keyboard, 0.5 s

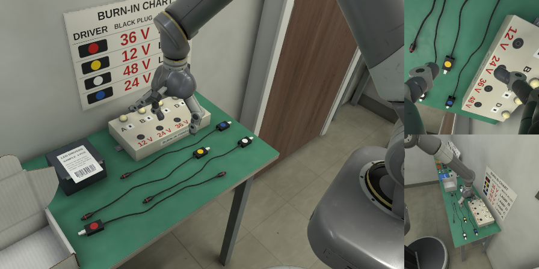R -29 609 724, 1 100 -1, -87 1 48, 84, tips 0 -62 176, 30 121 160, 0 45 175, -30 121 160. Base. Camera 754, 6 67 74, 100 -8 0

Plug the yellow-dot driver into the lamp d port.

> a9 f21 w6 e13 x33 thumb 0 16 -9 middle 0 -10 -9
